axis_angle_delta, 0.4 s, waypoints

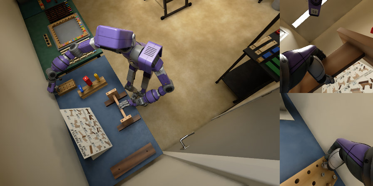R 564 -536 862, 0 -1 -100, 100 0 0, 6, tips 15 31 125, 16 61 125, 6 44 74, -10 40 66. L 410 89 912, 87 -48 1, 3 4 -100, 63, tips 15 -5 124, 21 -84 125, 4 -84 125, -12 -83 122. Base. Camera 587 465 2111, -29 -23 -93, -49 87 -6

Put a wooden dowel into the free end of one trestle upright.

right position: 0.0 0.0 0.0; gripper: 0.0; thumb: 0.0 0.7 -0.1; index: 0.0 -0.5 0.0; middle: 0.0 0.0 0.0; ring: 0.0 0.0 0.0
left position: 0.0 0.0 0.0; rotation: -0.87 0.47 0.13 0.2; gripper: 4.8; thumb: 0.5 -5.7 -1.8; index: 0.0 3.0 -0.6; middle: 0.0 1.5 -0.3; ring: 0.0 0.8 -0.1
